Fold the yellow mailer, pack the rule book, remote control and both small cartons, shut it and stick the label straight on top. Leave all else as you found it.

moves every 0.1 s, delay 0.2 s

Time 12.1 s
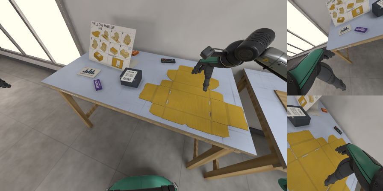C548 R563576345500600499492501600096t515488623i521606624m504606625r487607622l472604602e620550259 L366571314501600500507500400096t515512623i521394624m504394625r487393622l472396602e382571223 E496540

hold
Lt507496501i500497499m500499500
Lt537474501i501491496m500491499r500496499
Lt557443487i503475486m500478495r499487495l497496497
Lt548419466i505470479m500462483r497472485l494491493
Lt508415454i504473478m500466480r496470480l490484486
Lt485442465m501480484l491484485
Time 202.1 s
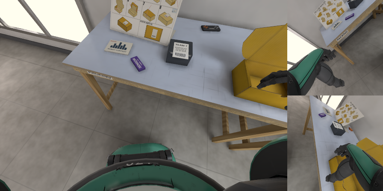C561 R611576295495600506442492581083t515498625i521595626m504596626r488597622l473595607e605578212 L378576273504600508458509410083t514502624i521404625m504404625r488404621l472403606e401578193 E495550

B502536527
B502530522
B501523517
B501515512
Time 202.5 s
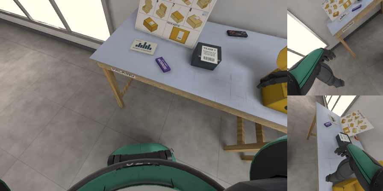C561 R611575295495600506442492581083t515498625i521595626m504596626r488597622l473595607e605578213 L378576273504600508458509410083t514502624i521404625m504404625r488404621l472403606e401578194 E495550

B501508506
hold
hold
L501499500
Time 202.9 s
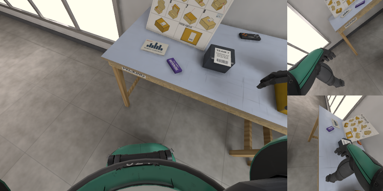C561 R612575295495600506442492581083t515498625i521595626m504596626r488597622l473595607e605578213 L378576273504600508458509410083t514502624i521404625m504404625r488404621l472403606e401578194 E495550

hold
hold
hold
hold
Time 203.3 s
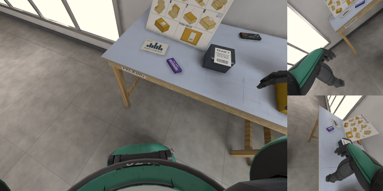C561 R611576295495600506443492581083t515498625i521595626m504596626r488597622l473595607e604578212 L378576273504600508458509410083t514502624i521404625m504404625r488404621l472403606e400578194 E495550

Ri500501500
Rt500495499i500507497m500503499
Rt500483495i500519492m500513495r500507498l499505498
Rt500474489i500525487m500522491r500519492l499510495
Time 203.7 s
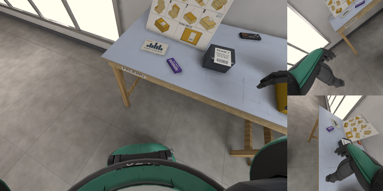C561 R611576295495600506443492581084t515498625i521596626m504596626r488597622l473595607e604578212 L378576273504600508458509410083t514502624i521404625m504404625r488404621l472403606e400578194 E495550

Rt500474485i500522487m500523489r500524489l497522485
Rt498483488i500516489m500520488r500522488l498522482
Rt500493492m500513491
Rt501497496r500509493
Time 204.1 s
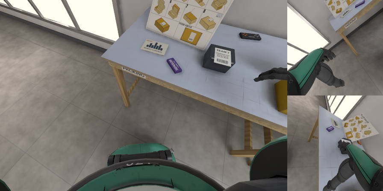C561 R611576295495600506443492581096t515469612i521624611m504621615r488619613l471612597e604578212 L378576273504600508458509410083t514502624i521404625m504404625r488404621l472403606e400578194 E495550

Rr500505496l499504496
R496500505500501500500t500503503i500496503m500497503r500497503l501496504
R481502522500505500500t500509508i500491508m500491508r500489509
R466503540499509500500i500497503m500498502r500495505l501500500
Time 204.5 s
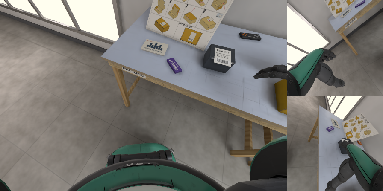C561 R611576295495600506443492582096t515464607i521629607m504630608r487630605l471621589e604578212 L378576273504600508458509410083t514502624i521404625m504404625r488404621l472403606e400578194 E495550

R459503550499511500500t500509506i500495503m500497501r500497503l500501499
R457503552500511500500t500498499i500496503m500497503r500498502l500498501
R457504551501511500500t500499499i500495504m500496504r500496503
R457504550501511500500t500500499i500496503m500496504
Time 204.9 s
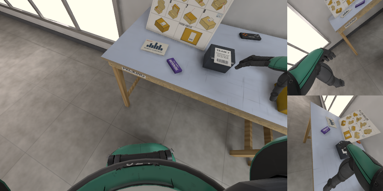C561 R598577311496600505453494588096t515474615i521622613m504625613r487623612l472618591e608577218 L378576273504600508458509410083t514502624i521404625m504404625r488404621l472403606e400578194 E495550

R456503551501512500500t500503502m500496503
R455503550500513500500
R456505546500513500500t500500501e510475551
R460506543501514500500t500501500e494494552
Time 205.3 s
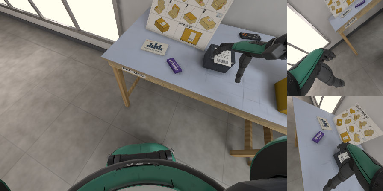C561 R580579332497600504468495595096t515474615i521618617m504619618r487619615l472615594e616570234 L378576273504600508458509410083t514502624i521404625m504404625r488404621l472403606e400578194 E495550

R459506543501515500500t500505501i500496502m500497500e475514556
R455506545501515501500t500499499i501500500m500500499e460523560
R452506547501515500500t500499500i500501500m500501500
R451507547500515500500i500502499
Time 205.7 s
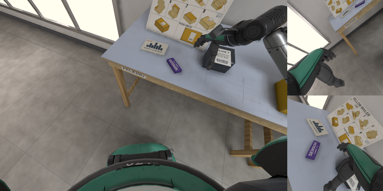C561 R563582350498600503488497599096t515478616i521616618m504617618r487619615l472615594e614566256 L378576273504600508458509410083t514502624i521404625m504404625r488404621l472403606e400578194 E495550

R451505547500515500500
R452505547500516500500
R452506547500516499500
R452506547500515499500
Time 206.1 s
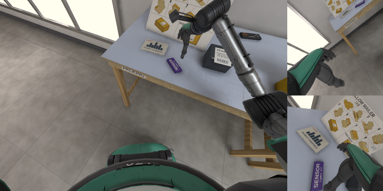C561 R543585369499600502509499600096t515476616i521617617m504619618r487619615l472615594e593571279 L378576273504600508458509410083t514502624i521404625m504404625r488404621l472403606e400578193 E495550

R453506545500515499500
R455506544501515500500
R467504532501511500500
R484501514
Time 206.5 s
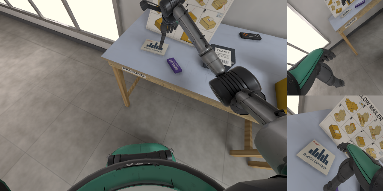C561 R524587388500600500531500595096t515476616i521617617m504619618r487619615l472615594e567565295 L378576273504600508458509410083t514502624i521404625m504404625r488404621l472403606e400578193 E495550

hold
hold
R500503501
R498521503
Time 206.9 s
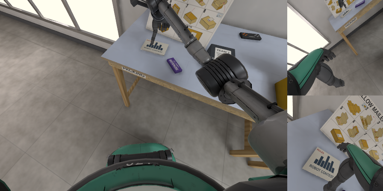C561 R518588394500600500538500593096t515476616i521618617m504619618r487619615l472615594e554558300 L378576273504600508458509410083t514502624i521404625m504404625r488404621l472403606e400578194 E495550

R498538504501499499500
R499539503
R500527501500499500500
R500513500
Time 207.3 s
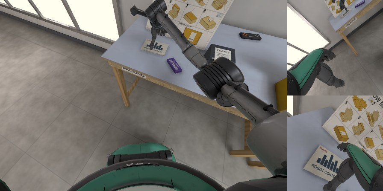C561 R517598395501600501537499593096t515476616i521618617m504619618r487619615l472615594e553560299 L378576273504600508458509410083t514502624i521404625m504404625r488404621l472403606e401578193 E495550

R500504500
hold
hold
hold
hold
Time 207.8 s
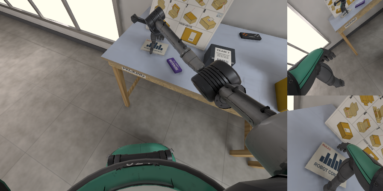C561 R517604395501600501536499593096t515476616i521618617m504619618r487619615l472615594e552562298 L378576273504600508458509410083t514502624i521404625m504404625r488404621l472403606e400578194 E495550

hold
R500499500
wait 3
R500500499
R500501499
R500502500
R500502500
hold
hold
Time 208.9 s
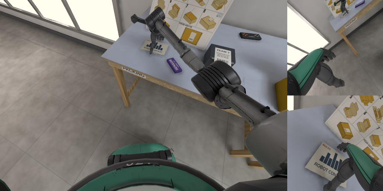C561 R517604395500600501536499593096t515476616i521618617m504619618r487619615l472615594e552562298 L378576273504600508458509410083t514502624i521404625m504404625r488404621l472403606e400578194 E495550

hold
Rt500506504i500495504m500493504r500493504l500497503
Rt500511507i500490507m500488507r500488507l500492507
Rt500511506i500487507m500487506r500487506l500491507
Rt500509504i500485505m500487503r500488503l500490507
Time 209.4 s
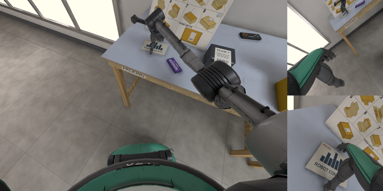C561 R517604395500600501536499593096t515479618i521615619m504615621r488615617l472613595e552563298 L378576273504600508458509410083t514502624i521404625m504404625r488404621l472403606e400578194 E495550

Rt500510502i500487502m500494500r500489501l500491506
Rt500504501i500501500m500500501r500497500l500495503
Rt500508503m500501501
R500501500t499512503i500500501
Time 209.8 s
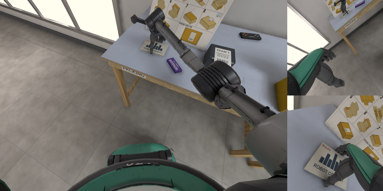C561 R517604395501600501536499593096t515486622i521602624m504603625r488601621l472601604e552563298 L378576273504600508458509410083t514502624i521404625m504404625r488404621l472403606e400578194 E495550

R501502500t499510503i500497501m500498500r500498501
Rm500496500l500501500
Rt499508503i500497501
Rr500498500
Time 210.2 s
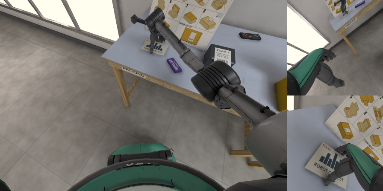C561 R517604395500600501536499593096t515488623i521605625m504605626r487603621l472599605e552563298 L378576273504600508458509410083t514502624i521404625m504404625r488404621l472403606e400578194 E495550

Rt499510503
Ri500497501
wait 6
R498502497500496500500
R493502490500489500500
R489502485500483500500t498509502r501497501
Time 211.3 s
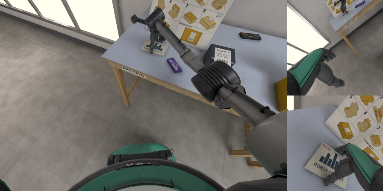C561 R517604395500600501536499593096t515488623i521604625m504604625r487602621l472599605e552563298 L378576273504600508458509410083t514502624i521404625m504404625r488404621l472403606e400578194 E495550

R488502483500481500500
R487502482500481500500
R487502482500481500500
R487502483499481500500
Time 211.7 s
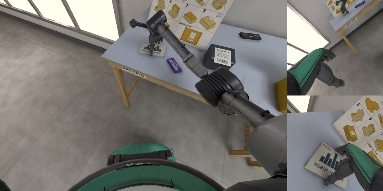C561 R513604390500600501517499599096t515489623i521605625m504605625r488603621l472599605e557568295 L378576273504600508458509410083t514502624i521404625m504404625r488404621l472403606e400578194 E495550

R487502484499480500500
R486502483499480501500
R486502483499481501500
R486502483499481500500
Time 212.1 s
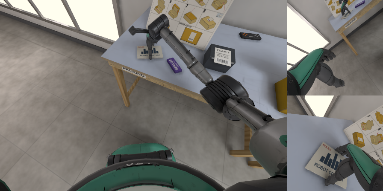C561 R508604383501600502490499599096t514488623i521605625m504605625r488603621l472599605e562571292 L378576273504600508458509410083t514502624i521404625m504404625r488404621l472403606e400578194 E495550

R486502483499480500500t500509502r500497501
R487502483499480500500
R487502483499481500500
R486502483499481500500
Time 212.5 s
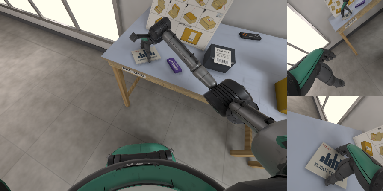C561 R503604377500600502464499593096t514489623i521605625m504605625r488603621l472599605e566573290 L378576273504600508458509410083t514502624i521404625m504404625r488404621l472403606e400578194 E495550

R486502483499480500500
R487502482499480500500
R487502482499481500500
R486502482499481500500
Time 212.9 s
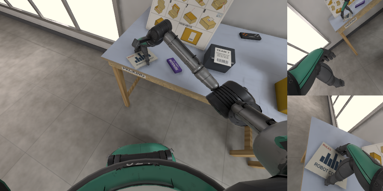C561 R497604370500600502440499580096t515489623i521605625m504605625r487603622l472599605e568574289 L378576273504600508458509410083t514502624i521404625m504404625r488404621l472403606e400578194 E495550

R484502481499480500500
R483502479499480500500
R482502478499480500500
R486502482499485500500
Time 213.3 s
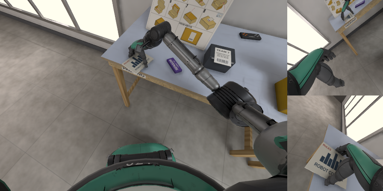C561 R492604363499600502421498561096t515488623i521605625m503605625r487603622l472599605e568574289 L378576273504600508458509410083t514502624i521404625m504404625r488404621l472403606e400578194 E495550

R493501490499492499500
hold
R499502499499499500500
hold
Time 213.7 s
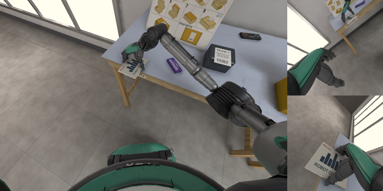C561 R487604356499600502410498544096t515488623i521605625m503605625r487603622l472599605e567574289 L378576273504600508458509410083t514502624i521404625m504404625r488404621l472403606e400578194 E495550

hold
R500500500t500504501i500498500m501498500r500499500
R500498500501500500500t501500500i500501500m500499500r500499500
Rt500499500m500501500r500501500l500501500
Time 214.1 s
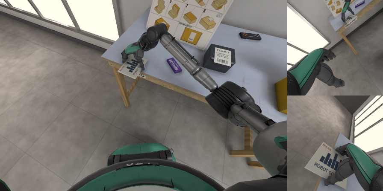C561 R486604356499600502410498543096t515488623i521605625m504605625r487603622l472599605e567574289 L378576273504600508458509410083t514502624i521404625m504404625r488404621l472403606e400578194 E495550

R501498500t500499500i500502500m500502500r500502500l500502499
Rt500499499i500502499m500503499r500503500
Rt500498499i500503498m500503498r500503500l500503499
Rt500493496i500509495m500508496r500508497l500508495
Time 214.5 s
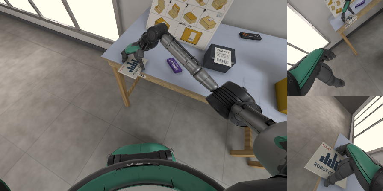C561 R487604356499600503410498543096t515486623i521606624m504606625r487604622l472600605e568575289 L378576273504600508458509410083t514502624i521404625m504404625r488404621l472403606e400578194 E495550

R499500500t500492495i500515491m500509495r500510495
R495500492503500498500t500494496i500513492m500505497l500507495
R490500481507500495500i500502497l500506496
R487501474509500494500i500497501
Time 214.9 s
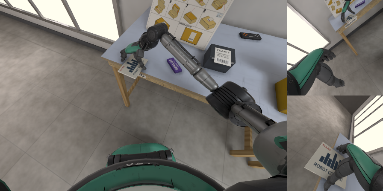C561 R486604356499600503410498543096t515479618i521615619m504615620r487614618l472608600e568574289 L378576273504600508458509410083t514502624i521404625m504404625r488404621l472403606e400578194 E495550

R487501474509500495500t500500499
R492503483506500496500t501501499
R497506493t500501500
R500507499
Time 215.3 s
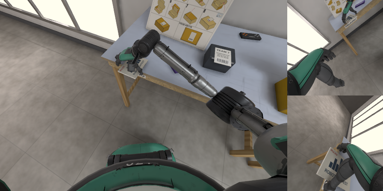C561 R482604346506599515410499543096t515478617i521614619m504615620r487616617l472613596e569577286 L378576273504600508458509410083t514502624i521404625m504404625r488404621l472403606e400578194 E495550

R500507500
R500505500
hold
hold
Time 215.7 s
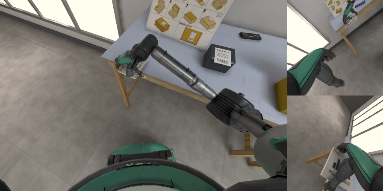C561 R481607346508598516410500543096t515479618i521614619m504615620r487616617l472613596e569578285 L378576273504600508458509410083t514502624i521404625m504404625r488404621l472403606e400578193 E495550

hold
Rt500503503i500497502m500496503r500495503l500496503
Rt500509505i500492505m500491505r500490505l500491506
Rt500510506i500490506m500488505r500488504l500490507
Rt500512504i500489504m500488502r500488502l500491506
Rt500498499i501500500m500490501r500490501l500493504
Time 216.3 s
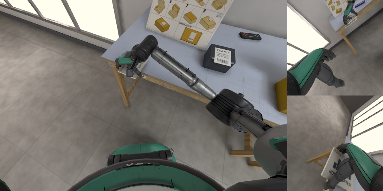C561 R481607346507598516410500543096t515482620i521611621m504611623r487611619l472608600e569579285 L378576273504600508458509410083t514502624i521404625m504404625r488404621l472403606e400578194 E495550

Rt500506502i500498501m500499501r500497501l500498501
Rt500516504i500496502m500499501r500498501
Rt500525505i500490503m500497500
Ri500488503m500494500r500497501
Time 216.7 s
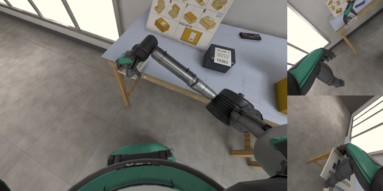C561 R481607346507598516410499543096t515484621i521607624m504603625r487603621l472599605e569579285 L378576273504600508458509410083t514502624i521404625m504404625r488404621l472403606e400578194 E495550

hold
Rm501493501
Rt499521504
hold
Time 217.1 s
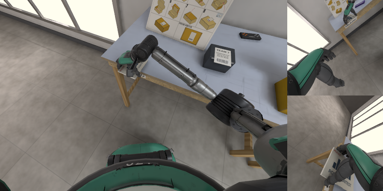C561 R481607346507598516410499543096t516488623i521606624m504604625r487604621l472598606e569579285 L378576273504600508458509410083t514502624i521404625m504404625r488404621l472403606e400578194 E495550

R500500500
R501496500
R501491500
R500485500500499501500
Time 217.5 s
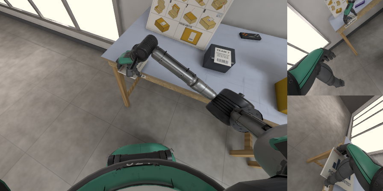C561 R481606346508598516410500543096t515487623i521606624m504604625r487604621l472598606e569578285 L378576273504600508458509410083t514502624i521404625m504404625r488404621l472403606e400578194 E495550

R500481500
R502478504
R504477507
R504477508
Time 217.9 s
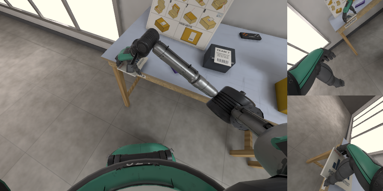C561 R482600346507599516409499542096t515487623i521606624m504604625r487604621l472598605e569577286 L378576273504600508458509410083t514502624i521404625m504404625r488404621l472403606e400578194 E495550

R503481507
R502489504
hold
hold
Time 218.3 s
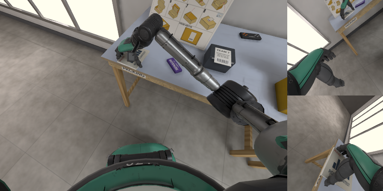C561 R483592349507599516409499542096t515487623i521606624m504604625r487604621l472598605e568574289 L378576273504600508458509410083t514502624i521404625m504404625r488404621l472403606e400578193 E495550

E499500
E488496
E465487
E433476
E399464
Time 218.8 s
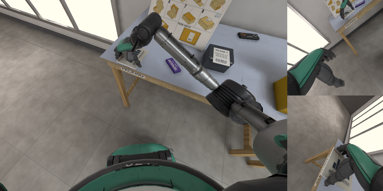C561 R481592348506599516409499541096t515487623i521606624m504604625r487604621l472598605e567573291 L377576270504600508460509409083t514502624i521404625m504404625r488404621l472403606e401578191 E494549

E371454
E352447
E344443
E348445
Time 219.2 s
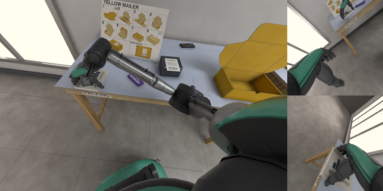C550 R436595329499599517400499501096t515487623i521606624m504604625r487604621l472599605e538576310 L372579216500600509499509400083t514502624i521404625m504404625r488404621l472403606e425581153 E470541

Rt500521504m499493501r501497501 E362450
E387459
E420471
hold
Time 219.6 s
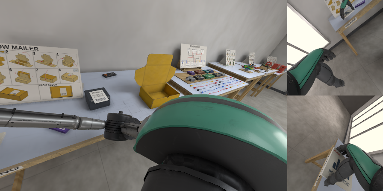C532 R391602271490599514418499442096t515487623i521606624m504604625r488604621l472599605e485583315 L405585141495600508558509419083t514502624i521404625m504404625r488404621l472403606e485588122 E434528

hold
hold
Rr500498500
hold
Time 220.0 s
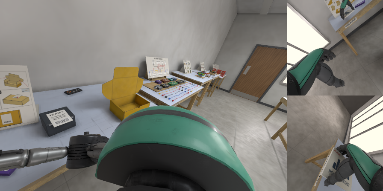C525 R385604247487599511432499426096t515487623i521606624m504604625r488604621l472599605e467585310 L426588123493600506574509433083t514502624i521404625m504404625r488404621l472403606e508590121 E422524

hold
hold
R511495519500505500500
R521491538500509501500
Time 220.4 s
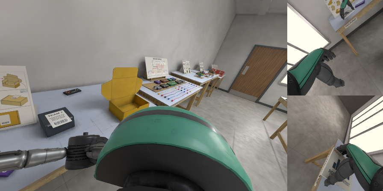C525 R385604246487599511433499426096t515487623i521606624m504604625r488604621l472599605e467585310 L426588123493600506574509433083t514502624i521404625m504404625r488404621l472403606e509590121 E422523

R527490548500511501500
R528490548500511500500
R527489548500511500500
R526489547500511500500
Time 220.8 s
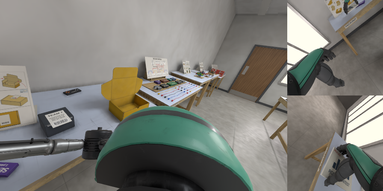C525 R393601261487598512424498435096t515487623i521606624m504604625r488604621l472599605e475587319 L426588123493600506574509433083t514502624i521404625m504404625r488404621l472403606e509590121 E422523

R527490548501511500500
R527490548501510500500
R527489548500510500500
R527489548500511500500i501489503r499497501
